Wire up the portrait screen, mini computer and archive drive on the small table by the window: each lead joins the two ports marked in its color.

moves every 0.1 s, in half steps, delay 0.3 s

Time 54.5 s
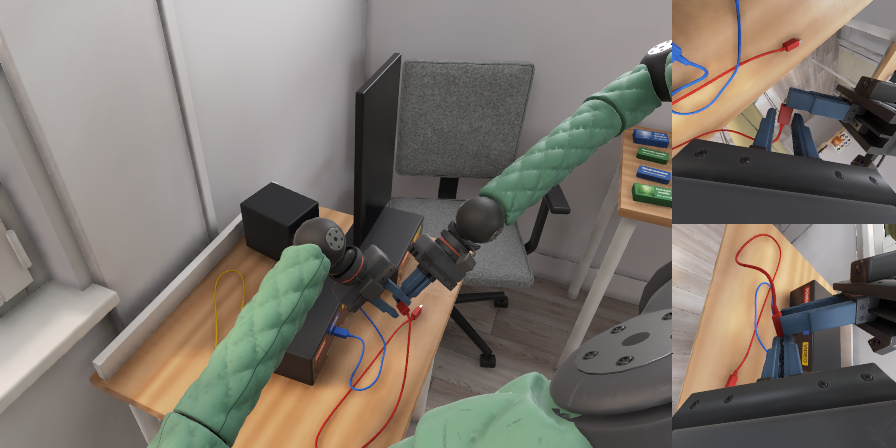C539 R526681416430562465433426500003e666599492 L528679410568573500569436536023e444653293

L501498498500500500477
hold
hold
hold
hold
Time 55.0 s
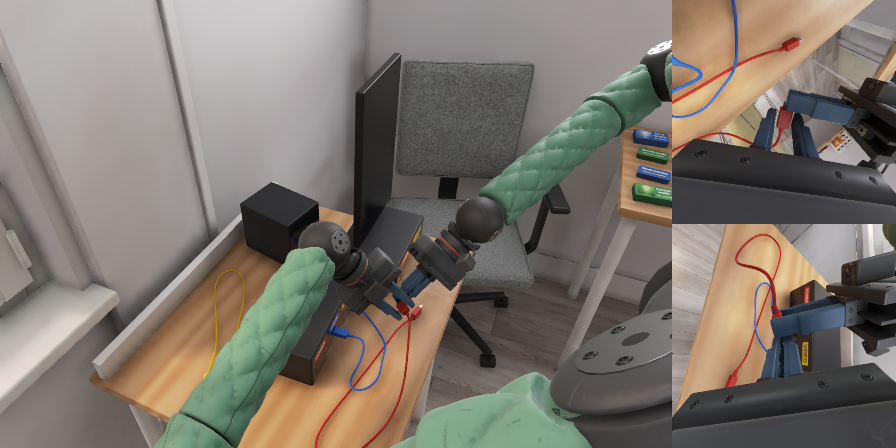C539 R526681416430562465433426500003e665599492 L529681410568573500569436536019e445653293

hold
R500498497500500500521 L500498497
hold
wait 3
R503498497
R506494499
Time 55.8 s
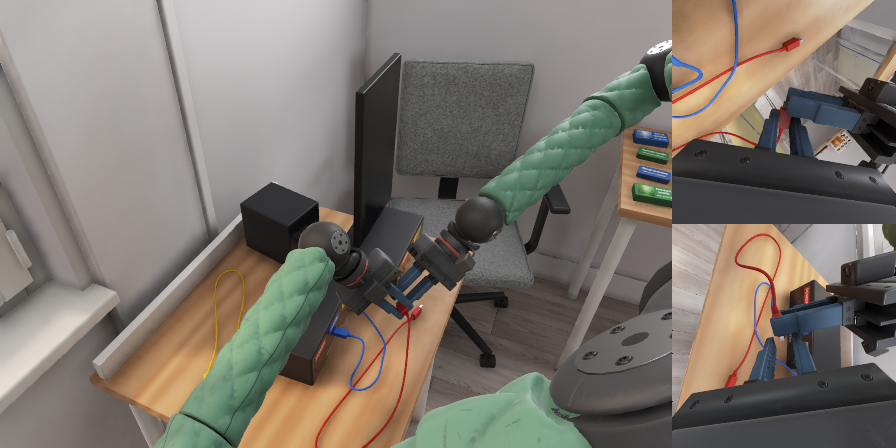C539 R526681416430562465433426500024e665599492 L529681410568573500569436536016e445653293

R512488502
R522478508
R536466516501500498500
R539462521501506496503 L497498497497498503500
R534468522499512492500 L490500497494492511500
R522480523497520485500 L479504494490486515500
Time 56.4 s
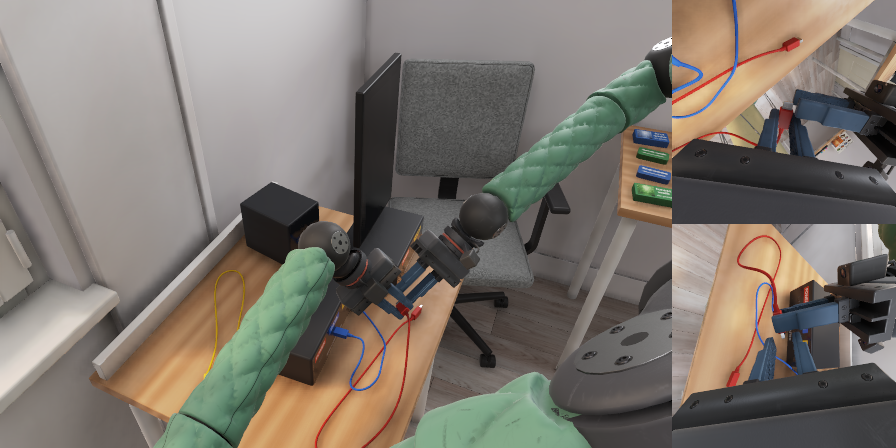C539 R528679417430562465433426500024e668596492 L529681410568573500569436536016e445653293

R510488523498526480500 L468504489486482520500
R503494518498528477500 L463504485484480523500
R502496517496526476500 L461504481484478526500
R506496515497524475504 L461502479487476526500
R507496513498524470500 L462500477487476526500
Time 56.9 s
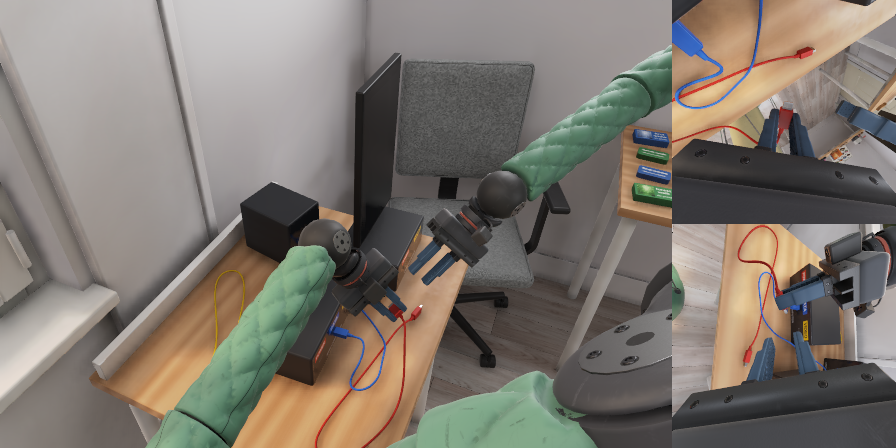C539 R536673425433569474426433511027e677589491 L525682409560580501571447547016e442650293

R508496512500522472500 L462502477488476524500
R508498512500520472500 L461502479490474525500
R508498512500520472504 L464504478490474525500
R508496512501520470500e447472511 L464504478493474525500
R511496509501518470500e446470510 L462504477493474525500
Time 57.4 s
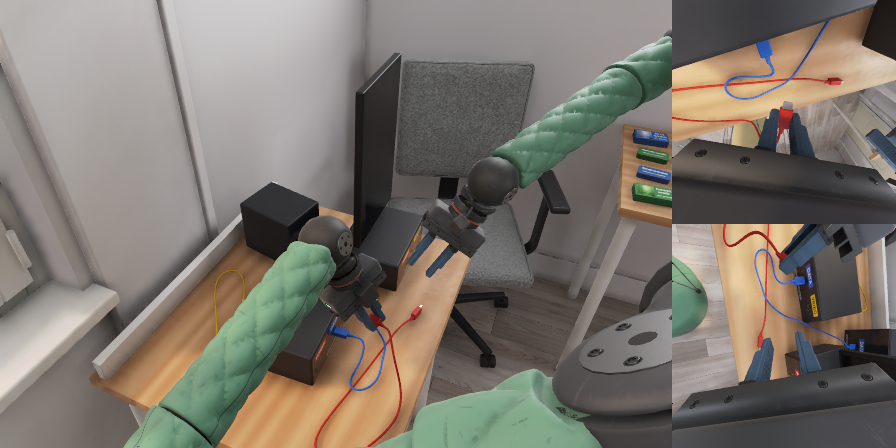C539 R537672429448584486417454531031e672587493 L514683403539592500567471568016e438644290

R511496509501518470500 L462502477494474523500
R511498509503518471500 L464502478495474525500
R514498509504518470500 L464502478498474524500
R514498509504516470500 L470502480498478522500
R512496507503516471500 L480500486499484514500
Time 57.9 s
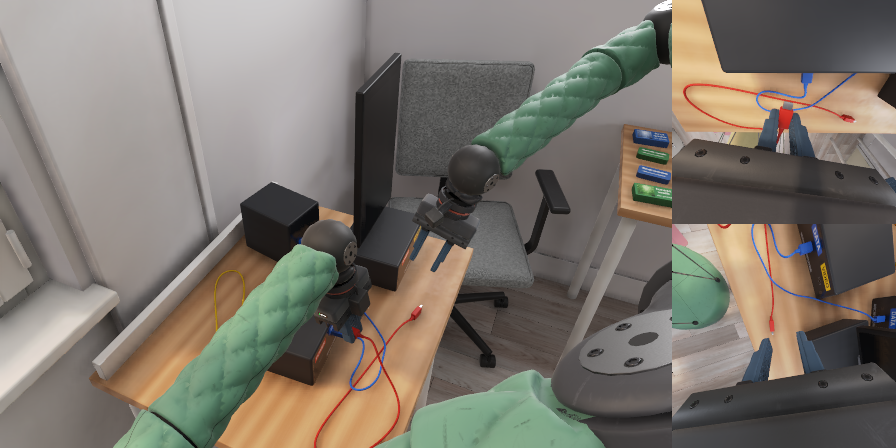C539 R540672433471595494415477547035e660580495 L503685398517599500552491585016e435640287

R511498506503514477500 L491498492499490507500
R509496505504510485500 L498498496500496503500
R506496502502504491500 L501498498
R503496500501502496500
hold
